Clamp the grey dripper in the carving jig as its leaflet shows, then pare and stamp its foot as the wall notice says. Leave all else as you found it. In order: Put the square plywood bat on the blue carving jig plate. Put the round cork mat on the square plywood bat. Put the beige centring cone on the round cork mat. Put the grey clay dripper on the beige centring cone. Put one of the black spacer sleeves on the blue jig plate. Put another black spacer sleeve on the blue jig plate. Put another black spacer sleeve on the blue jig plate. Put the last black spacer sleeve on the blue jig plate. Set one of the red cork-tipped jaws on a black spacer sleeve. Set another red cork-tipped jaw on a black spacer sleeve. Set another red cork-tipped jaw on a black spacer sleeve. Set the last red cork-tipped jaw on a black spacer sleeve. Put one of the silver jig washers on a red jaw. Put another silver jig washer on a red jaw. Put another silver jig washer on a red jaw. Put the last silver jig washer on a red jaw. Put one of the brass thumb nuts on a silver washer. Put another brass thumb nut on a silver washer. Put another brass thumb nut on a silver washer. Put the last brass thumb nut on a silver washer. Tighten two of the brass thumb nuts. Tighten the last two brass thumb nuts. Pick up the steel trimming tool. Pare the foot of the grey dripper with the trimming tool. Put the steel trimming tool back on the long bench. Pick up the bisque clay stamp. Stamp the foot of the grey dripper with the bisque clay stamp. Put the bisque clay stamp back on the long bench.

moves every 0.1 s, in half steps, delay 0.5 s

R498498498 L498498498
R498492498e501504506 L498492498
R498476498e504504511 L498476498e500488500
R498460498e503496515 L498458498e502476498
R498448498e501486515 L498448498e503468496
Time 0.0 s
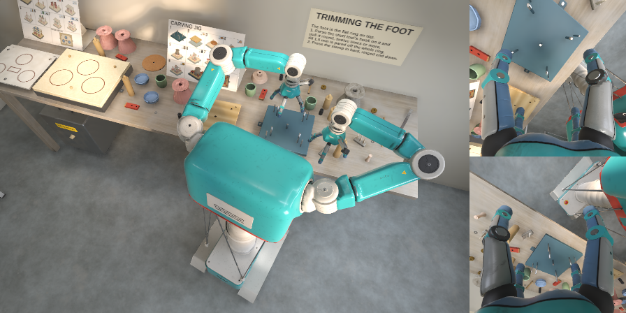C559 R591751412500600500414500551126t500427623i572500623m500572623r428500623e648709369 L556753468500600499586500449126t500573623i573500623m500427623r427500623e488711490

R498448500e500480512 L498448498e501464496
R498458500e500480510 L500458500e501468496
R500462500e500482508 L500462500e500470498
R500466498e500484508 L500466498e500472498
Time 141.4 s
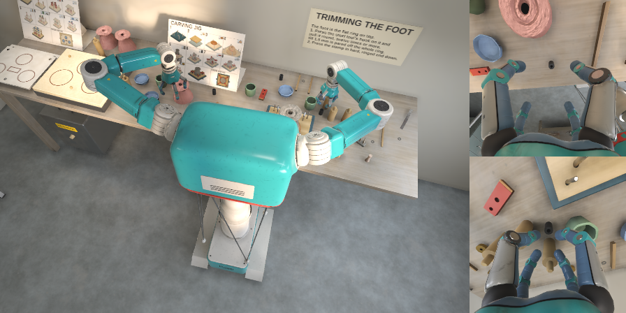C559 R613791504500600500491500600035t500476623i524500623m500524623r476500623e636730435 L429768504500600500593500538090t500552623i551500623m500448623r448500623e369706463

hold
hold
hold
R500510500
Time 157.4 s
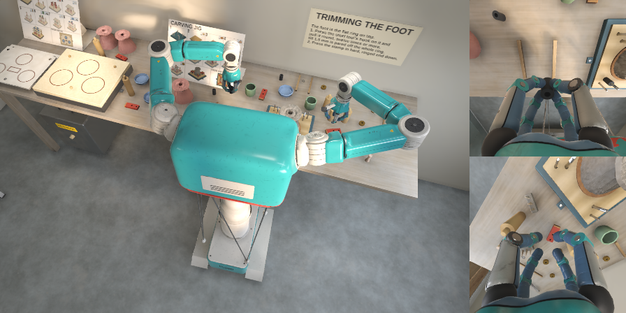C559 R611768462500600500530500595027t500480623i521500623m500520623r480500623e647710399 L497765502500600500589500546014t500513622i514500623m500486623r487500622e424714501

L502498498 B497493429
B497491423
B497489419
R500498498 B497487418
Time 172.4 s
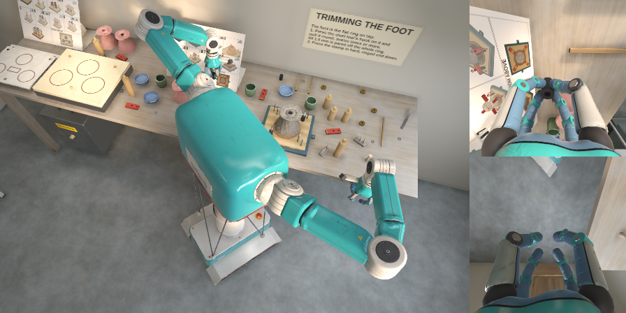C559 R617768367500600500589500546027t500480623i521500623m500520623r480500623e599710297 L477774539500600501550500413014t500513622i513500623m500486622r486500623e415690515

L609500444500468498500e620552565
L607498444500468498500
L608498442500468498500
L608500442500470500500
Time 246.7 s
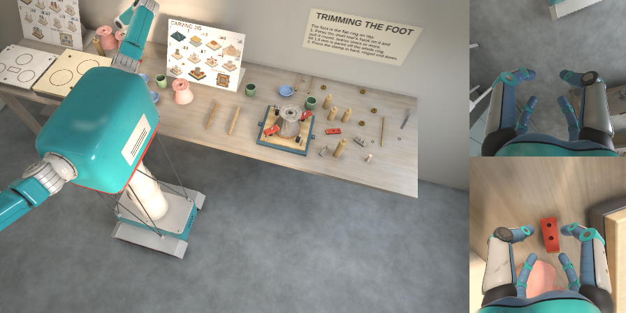C559 R354804610501600500401501489058t500464623i535500623m500535623r465500623e400708573 L264769363500600500598500518053t500533623i533500623m500467623r467500623e300710300

hold
R502510498
R501522496
R501526496
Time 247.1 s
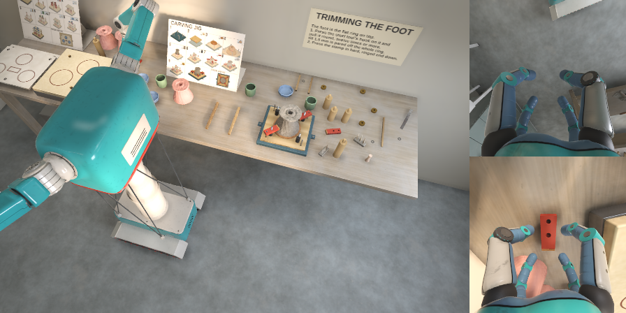C559 R352804610500600500403500477058t500464623i536500623m500535623r465500623e399708573 L264769363500600500598500518053t500533623i533500623m500467623r467500623e300710300

R500524498
R502522498
R502520500
R500512500
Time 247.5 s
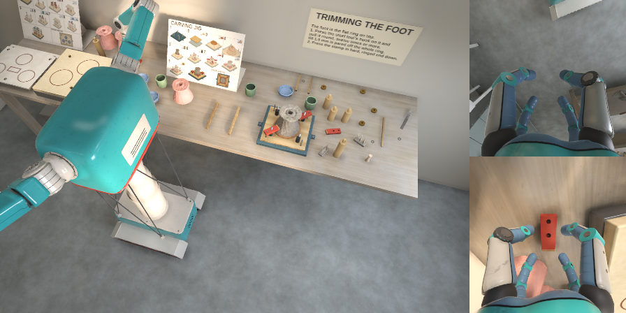C559 R353806609500600500403500477058t500464623i536500623m500535623r464500623e399710573 L264769363500600500598500518053t500533623i533500623m500467623r467500623e300710300

hold
hold
Rt500504500i496500500m500496500r503500500
Rt500511500i488500500m500488500r511500500
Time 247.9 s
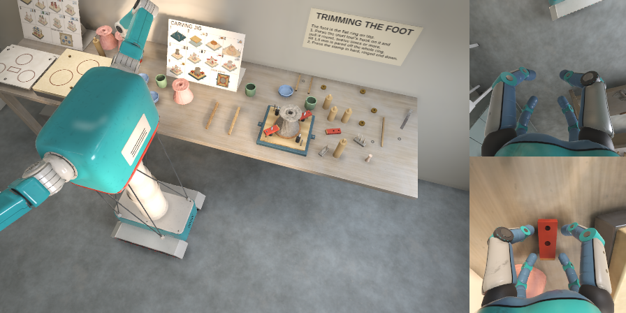C559 R353811609500600500403500477058t500464623i536500623m500535623r464500623e398713574 L264769363500600500598500518053t500533623i533500623m500467623r467500623e300710300

Rt500511500
Rt500511500i488500500m500488500r511500500
Rt500503499i494500498m500495498r505500499
Rt500506497i486500495m500488495r511500496
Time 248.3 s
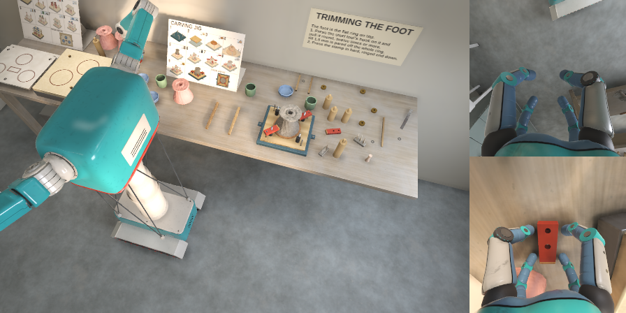C559 R353812609500600500403500477058t500464623i536500623m500535623r465500623e398714574 L264769363500600500598500518053t500533623i533500623m500467623r467500623e300710300

Rt500511495i479500491m500480491r518500492
Rt500512495r518500492
hold
Ri483500493m500483493
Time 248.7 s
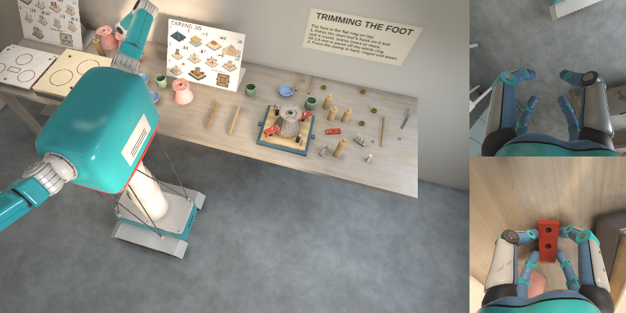C559 R352812609500600500403500477040t500475623i529500624m500528624r473500623e398713574 L264769363500600500598500518053t500533623i533500623m500467623r467500623e300710300

hold
hold
R502480498
R502456500
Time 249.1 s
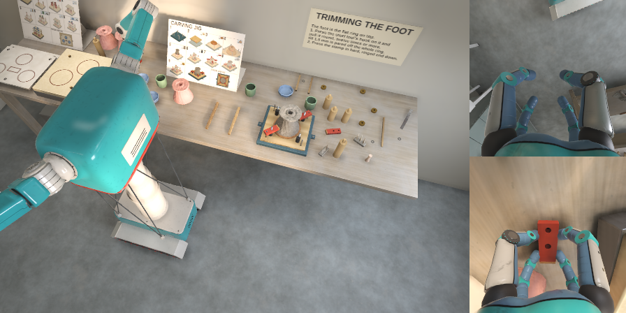C559 R352812609500600500403500477037t500475622i526500622m500525622r475500622e398714574 L264769363500600500598500518053t500533623i533500623m500467623r467500623e300710300

R500424500
R500402498
R502386498
R499382494
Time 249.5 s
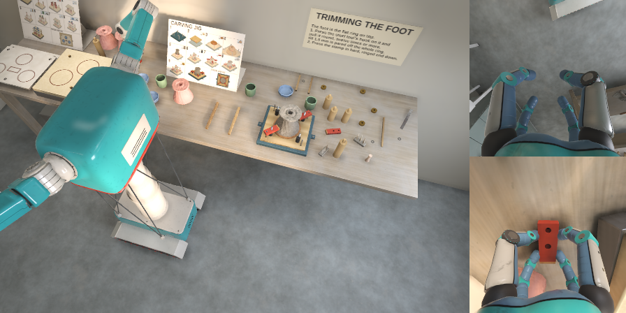C559 R352812609500600500403500477037t500475622i526500622m500526622r475500622e398713574 L264769363500600500598500518053t500533623i533500623m500467623r467500623e300710300

R489388473
R478400447
R466432418e522474482
R457462400
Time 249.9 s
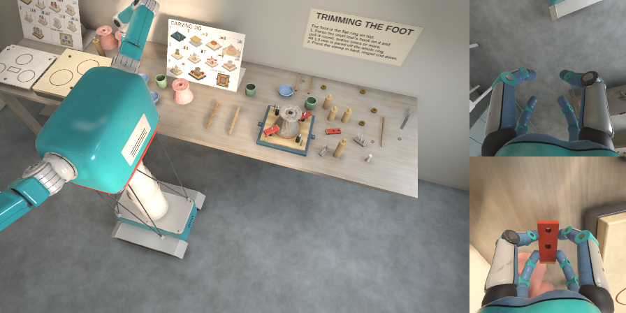C559 R352798609500600500403500477037t500475622i526500622m500525622r475500622e401705572 L264769363500600500598500518053t500533623i533500623m500467623r467500623e300710300

R453484390
R453494389
R453496387
R453496387
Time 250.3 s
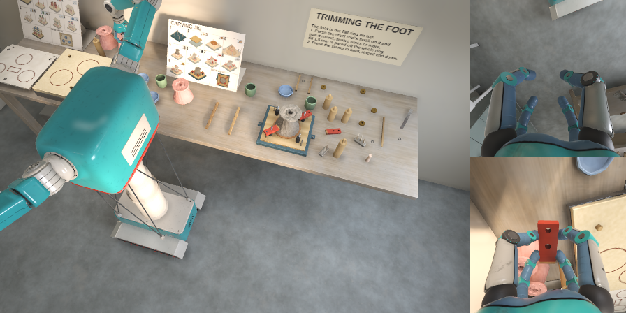C559 R350775603500600500403500477037t500475622i526500622m500525622r475500622e406694566 L264769363500600500598500518053t500533623i533500623m500467623r467500623e300710300

R453496389
R451496388
R452496386
R453496389
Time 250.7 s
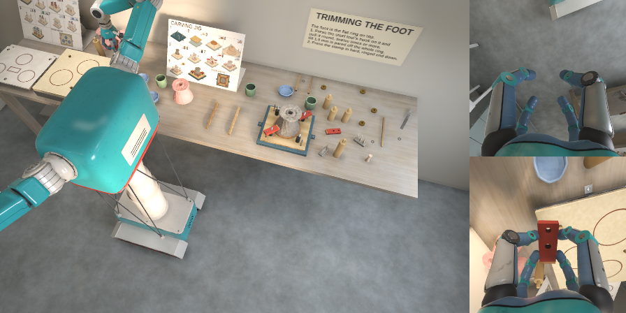C559 R340770581500600500403500477037t500475622i526500622m500525622r475500622e407693566 L264769363500600500598500518053t500533623i533500623m500467623r467500623e300710300

R453496389
R451496388e380560508
R451496388e369556494
R453494389e365550479
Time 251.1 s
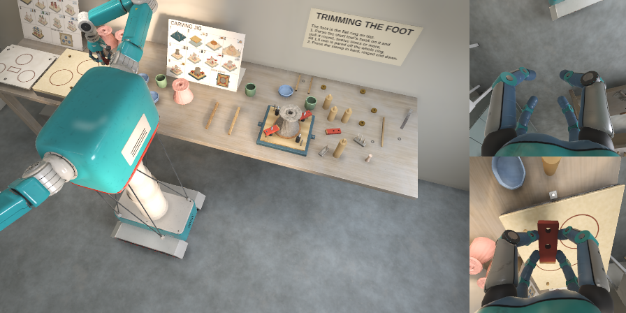C559 R330770556500600500403500477037t500475622i526500622m500525622r475500622e399700571 L264769363500600500598500518053t500533623i533500623m500467623r467500623e300710300

R453496387e364544465
R453496387
R453496387500500502500
R451496388
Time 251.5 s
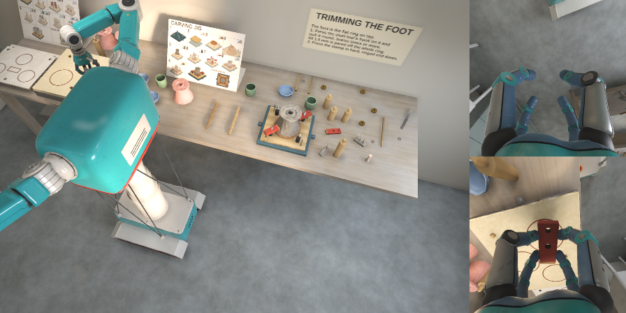C559 R318770529500600500403500477037t500475622i526500622m500525622r475500622e370717575 L264769363500600500598500518053t500533623i533500623m500467623r467500623e300710300

R453494389
R453494389
R456496393
R459496402m499483493
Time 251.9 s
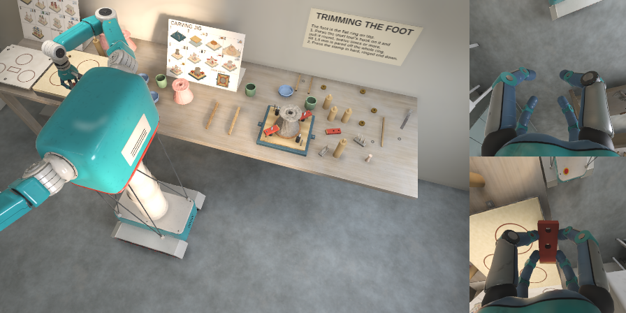C559 R309769508501600500403501477037t500475622i526500622m500525622r475500622e348724568 L264769363500600500598500518053t500533623i533500623m500467623r467500623e300710300

R469496422i484499494m499483493
R480496447i484499494m499483493
R489496473i484499494m499483493 L502496500
R498498491i484499494m499483493
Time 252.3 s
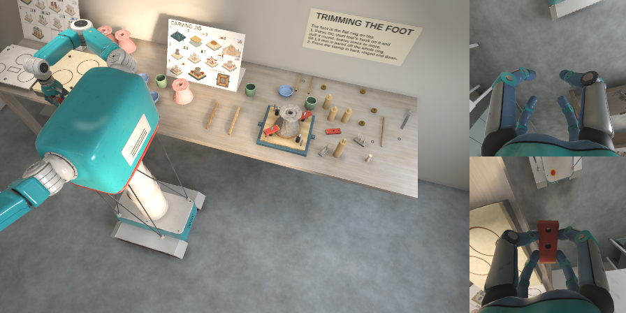C559 R297769481500600500403500477037t500475622i526500622m500525622r475500622e320726545 L264769363500600500598500518053t500533623i533500623m500467623r467500623e300710300

Ri483499494m498483493
Ri483499494m498483493
Ri483499493m498483493r517499492
Ri483499493m498483493r517499492
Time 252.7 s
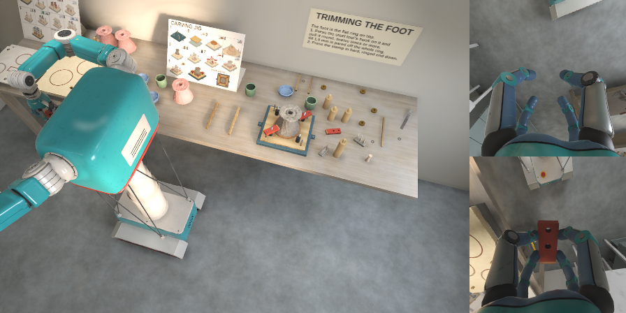C559 R291768467500600500403500477037t500475622i526500622m500525622r475500622e314726535 L264769363500600500598500518053t500533623i533500623m500467623r467500623e300710300

Ri483499493m498483493r517499492 B498500500
Ri483499493m498483493r517499493 B492500500
Ri483499493m498483493r517499493 B484500500
Ri483499493m498483493r517499493 B476500500
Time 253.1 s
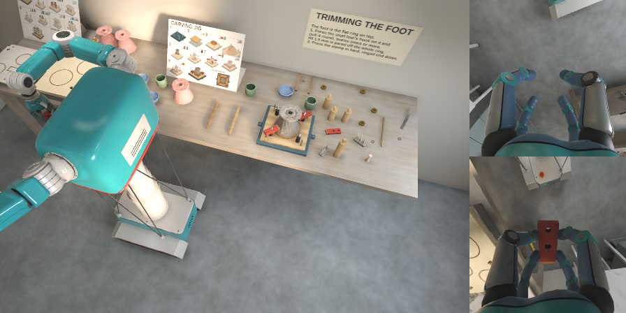C559 R291768466500600500403500477037t500475622i526500623m500525622r475500622e313726534 L264769363500600500598500518053t500533623i533500623m500467623r467500623e300710300

Ri483499493m498483493r517499493 B468500500
Ri483499493m498483493r517499493 B459500500
Ri483499493m498483493r517499493 B452500500
Ri483499493m498483493r517499493 B446500500
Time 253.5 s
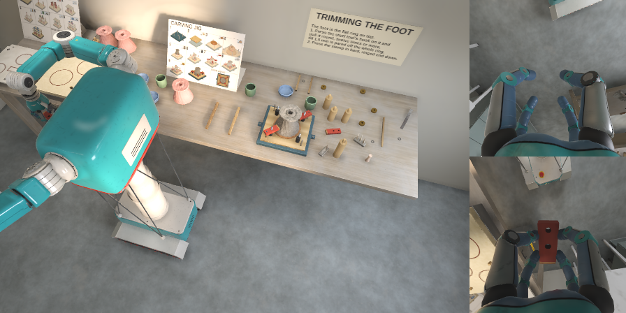C559 R293769465500600500403500477037t500475622i526500623m500526622r475500622e317726533 L265769362500600500598500518053t500533623i533500623m500467623r467500623e303710299

Ri483499493m498483493r517499493 B441500500
Ri483499493m498483493r517499493 B436500500
Ri483499493m498483493r517499493 B432500500
Ri483499493m498483493r517499493 B429500500
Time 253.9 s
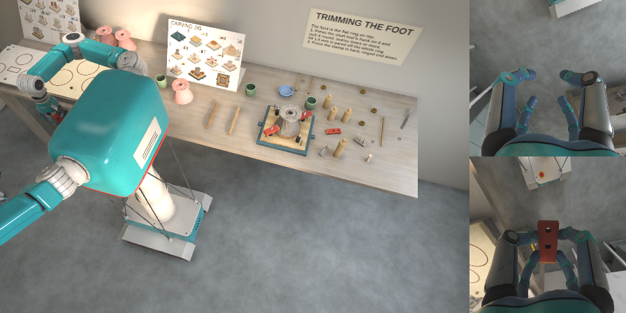C559 R305769462500600500403500477037t500475622i526500623m500526622r475500622e328726529 L278769359500600500598500518053t500533623i533500623m500467623r467500623e314710296

Ri483499493m498483493r517499493 B429500500
Ri483499493m498483493r517499493 B429500500
Rt500512495i483499493m498483493r517499493 B429500500
Ri483499493m498483493r517499493 B431500500
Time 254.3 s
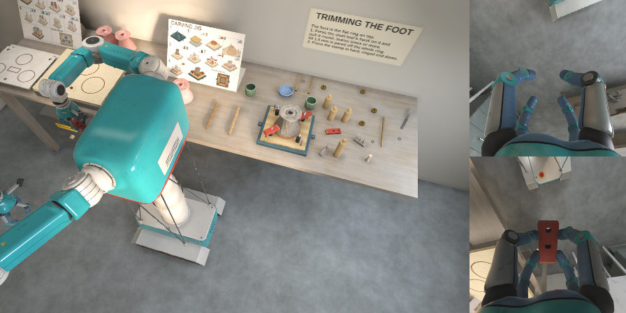C559 R329769454500600500403500477037t500475622i526500623m500526622r475500622e351726522 L302769352500600500598500518053t500533623i533500623m500467623r467500623e338710289

Ri483499493m498483493r517499493 B434500500
Ri483499493m498483493r517499493 B438500500
Ri483499493m498483493r517499493 B443500500
Ri483499493m498483493r517499493 B449500500
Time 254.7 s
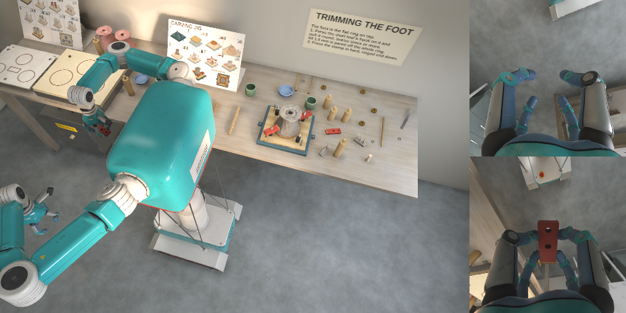C559 R362769445500600500403500477037t500475622i526500623m500526622r475500622e388726512 L334769342500600500598500518053t500533623i533500623m500467623r467500623e374710278

Ri483499493m498483493r517499493 B456500500
Ri483499493m498483493r517499493 B464500500
Ri483499493m498483493r517499493 B471500500
Ri483499493m498483493r517499493 B480500500
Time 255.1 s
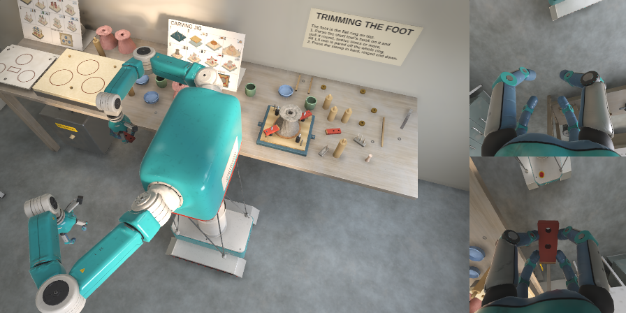C559 R388768437500600500403500477037t500475622i526500623m500526622r475500622e413726504 L361769334500600500598500518053t500533623i533500623m500467623r467500623e400710271

Ri483499493m498483493r517499493 B489500500
Ri483499493m498483493r517499493 B495500499
Ri483499493m498483493r517499493 B497500494
Ri483499493m498483493r517499493 B494500486
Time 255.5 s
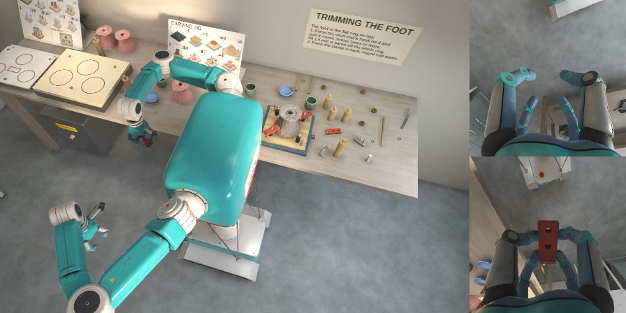C559 R404768432500600500403500477037t500475622i526500623m500526622r475500622e426726500 L377768330500600500598500518053t500533623i533500623m500467623r467500623e413710267

Ri483499493m498483493r517499493 B490500477
Ri483499493m498483493r517499493 B487499469
Ri483499493m497483493r517499493 L502498500 B484499461
Ri483499493m497483493r517499493 L500498502 B480498452
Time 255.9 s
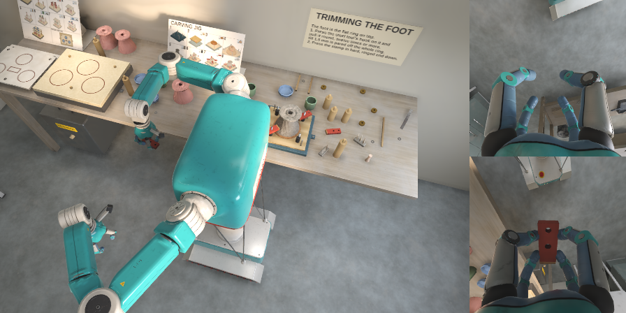C559 R409769431500600500403500477037t500475622i526500623m500526622r475500622e433726499 L382769328500600500598500518053t500533623i533500623m500467623r467500623e418710265

R502498502i483499493m497483493r517499493 B476497443
Ri483499493m497483493r517499493 L502496500 B473497432
Ri483499493m497483493r517499493 B471496420
R502498500500502500500i483499493m497483493r517499493 L500498502 B468495409
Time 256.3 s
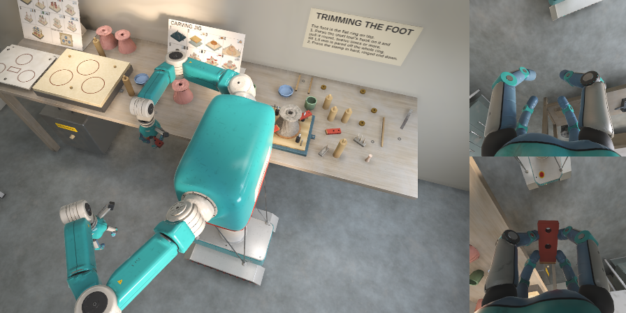C559 R415768433500600500402500482037t500475622i526500623m500526622r475500622e441726500 L383768332500600500599500513053t500533623i533500623m500467623r467500623e416710267

R500498502i483499493m497483493r517499493 B466495400
Ri483499493m497483493r517499493 B465494395
Ri483499493m497483493r517499493 L500498500 B464493393
R500498500i483499493m497483493r517499493 L500498502 B463491390
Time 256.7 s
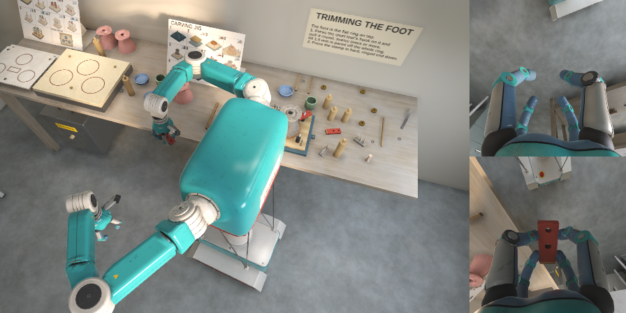C559 R431768437500600500400500495037t500475622i526500623m500526622r475500622e469726500 L386768342500600500600500500053t500533623i533500623m500467623r467500623e409710274

Ri483499493m497483493r517499493 B463490388
Ri483499493m497483493r517499493 B463488388
Ri483499493m497483493r517499493 L500498500500502500500 B463487387
Ri483499493m497483493r517499493 B464486387
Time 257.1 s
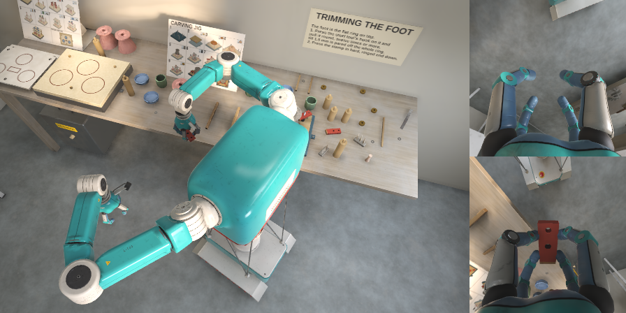C559 R455768442500600500401500516037t500475622i526500623m500526622r475500622e507726496 L390769358500600500598500479053t500533623i533500623m500467623r467500623e398710288

Ri483499493m497483493r517499493 B464484388
Ri483499493m497483493r517499493 B464482391
Ri483499493m497483493r517499493 B465481394
Ri483499493m497483493r517499493 B467478398
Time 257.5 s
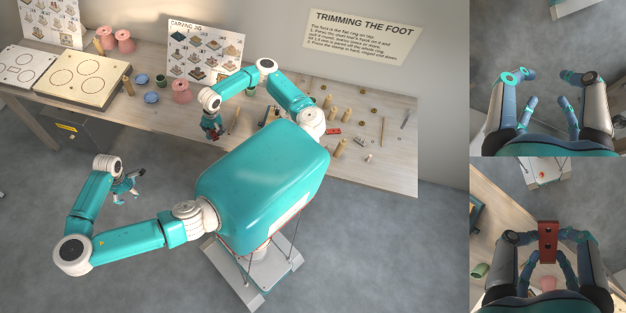C559 R482768442500600500408500540037t500475622i526500623m500526622r475500622e545726482 L400768376500600500590500456053t500533623i533500623m500467623r467500623e390710307

Ri483499493m497483493r517499493 B469477401
Ri483499493m497483493r517499493 B471476406
Ri483499493m497483493r517499493 B473474413
Ri483499493m497483493r517499493 B475472419
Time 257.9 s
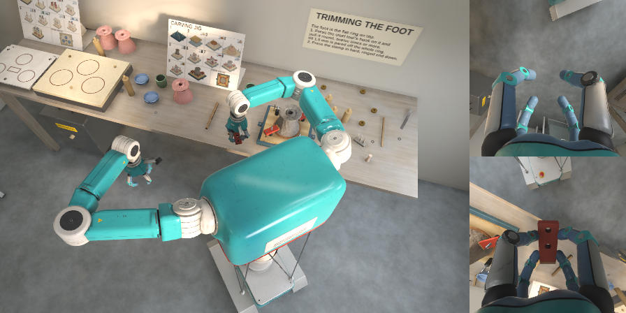C559 R508768437500600500420500560037t500475622i526500623m500526622r475500622e578726461 L412768392500600500577500436053t500533623i533500623m500467623r467500623e386710326

Ri483499493m497483493r517499493 B477471425
Ri483499493m497483493r517499493 L498500500 B480469432
Ri483499493m497483493r517499493 L498498498 B483468440
Ri483499493m497483493r517499493 L498498498500498500500 B487467448
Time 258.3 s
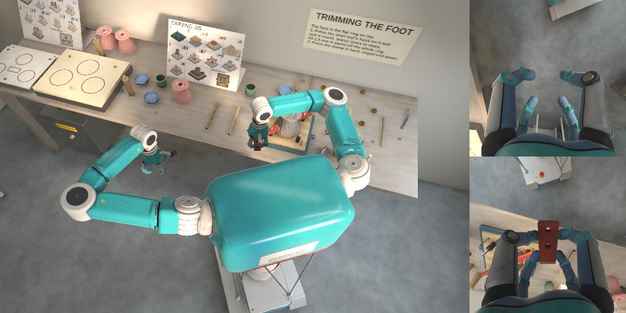C559 R527768428500600500433500574037t500475622i526500623m500526622r475500622e600726439 L425768403500600500563500422053t500533623i533500623m500467623r467500623e387710343

Ri483499493m497483493r517499493 B490466455
R500498500i483499493m497483493r517499493
Ri483499493m497483493r517499493 B501464480
R500498500500498500500i483499493m497483493r517499493 B513463488
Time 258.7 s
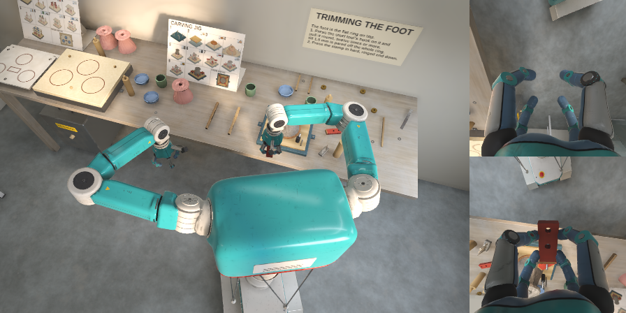C559 R538768422500600500442500582037t500475622i526500623m500526622r475500622e609726427 L433768408500600500553500415053t500533623i533500623m500467623r467500623e388710352

R501500506i483499493m497483493r517499493 L501500504 B526463501
R497500505i483499493m497483493r517499493 B538464501
Ri483499493m497483493r517499493 B548464496
Ri483499493m497483493r517499493 B554464492
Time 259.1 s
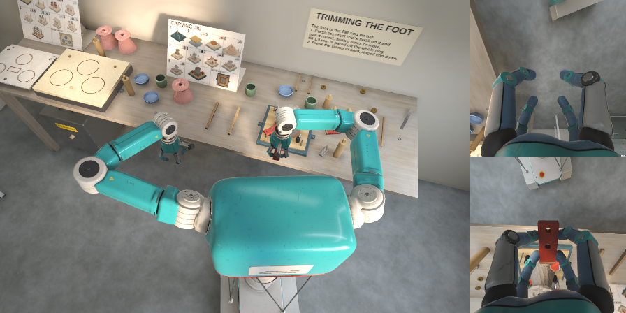C559 R546768419500600500450500587037t500475622i526500623m500526622r475500622e617726417 L440768415500600500546500411053t500533623i533500623m500467623r467500623e390710362

Ri484499493m497484493r517499493 B558464489
Ri484499493m497484493r517499493 B561464488
Ri484499493m497484493r517499493 B559464490
Ri484499494m497484494r517499493 B554464493
